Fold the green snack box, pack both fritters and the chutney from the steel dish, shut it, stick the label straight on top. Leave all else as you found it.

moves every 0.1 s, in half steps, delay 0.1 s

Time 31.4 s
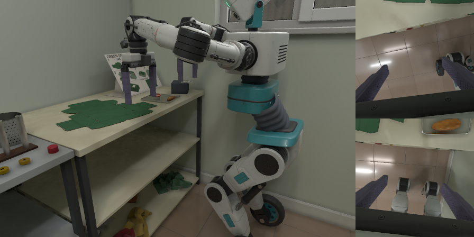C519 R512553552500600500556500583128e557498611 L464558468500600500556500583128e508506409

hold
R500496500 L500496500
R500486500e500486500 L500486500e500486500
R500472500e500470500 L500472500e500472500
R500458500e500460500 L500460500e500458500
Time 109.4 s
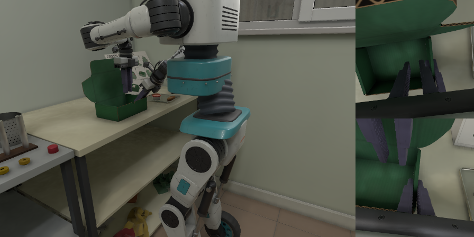C519 R443583552439571535550500587009e515516595 L435568546498600501550501586022e427500471

R499504498 L502538511502498499500
R500506500 L498532504
R500508500 L497532499
R500510500 L499540498
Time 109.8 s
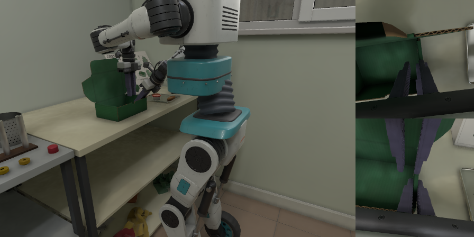C519 R443583552438571535550500587009e515516595 L437574550500600500550499587021e431503476

R499508498499500498509 L499540498
hold
hold
R499506498
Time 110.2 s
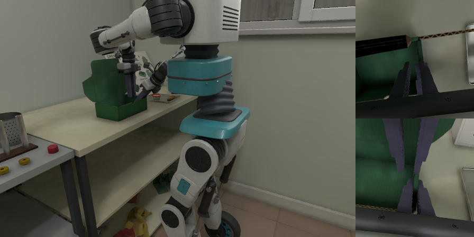C519 R443584552438570535550500587010e515517595 L437574550500600502550498587021e431504475

hold
hold
R499502498 L499500498
R499498498 L496470493e494476502
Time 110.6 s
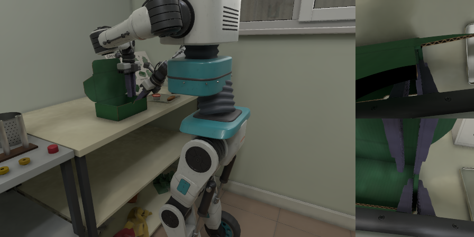C519 R443584553438570535550501587010e515517595 L437574550501600502550498587021e431504475

L479454468
R498498501 L458456437
R482500510 L443474423
R466500518 L435486421
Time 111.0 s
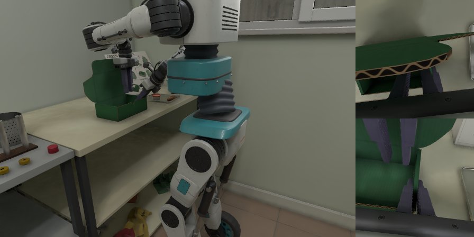C519 R443584552439571535550500587010e515516594 L433567543500600501550499587022e425500468

R460500522 L433488425
R460498522e488486501 L433488429e469486432
R461498524e488484501 L439490438
R463498520 L450492451
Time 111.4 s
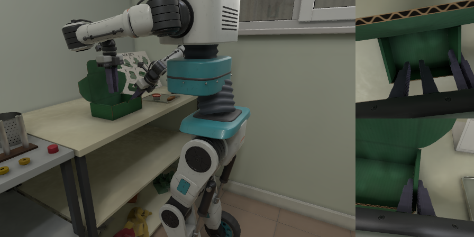C519 R434584557439571535550500587010e513514595 L418564527500600501550499587022e416499451

R477500513 L475496473
hold
R500500500 L500500500
hold
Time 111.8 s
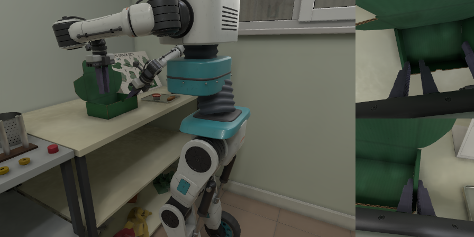C519 R429583560439571535550500587010e512513594 L411563520500600501550499587022e414498444

hold
hold
R502500499500500500540 L500500500498500501508
R502500499500500500540
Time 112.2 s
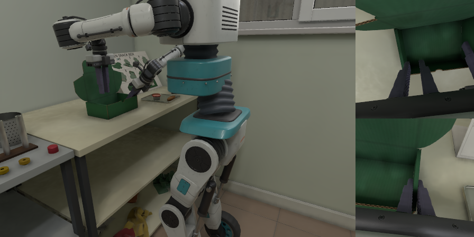C519 R429583560439571535550500587010e512513594 L411562520500600500550500587022e414498445

R500500500500500500540 L500500500500500500500
R500500500500500500540
R500500500500500500540
R500500500500500500529
